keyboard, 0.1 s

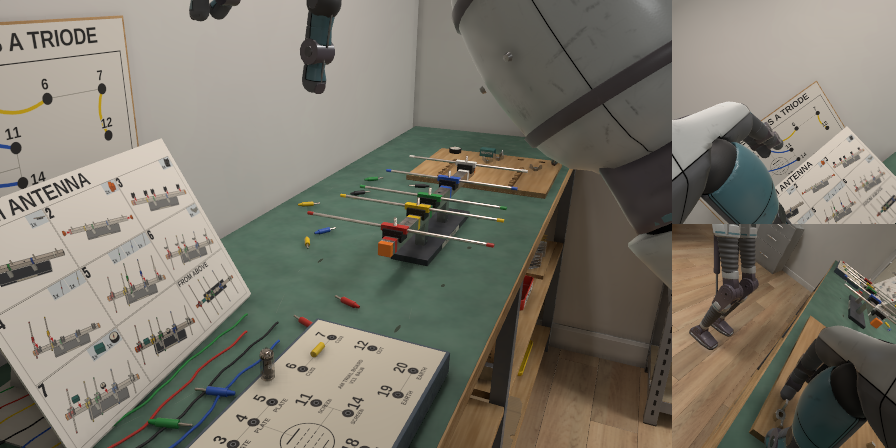R 641 463 1719, -1 100 -3, -35 -4 -94, 21, tips 22 29 153, 23 87 155, 9 54 93. L -71 45 607, -34 91 25, 72 42 -54, 119, tips 21 14 152, 30 -130 154, 6 -130 154. Base. Camera 498, 0 37 93, 100 0 0

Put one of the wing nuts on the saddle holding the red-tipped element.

R> x5 thumb 0 1 0 index 0 -2 0
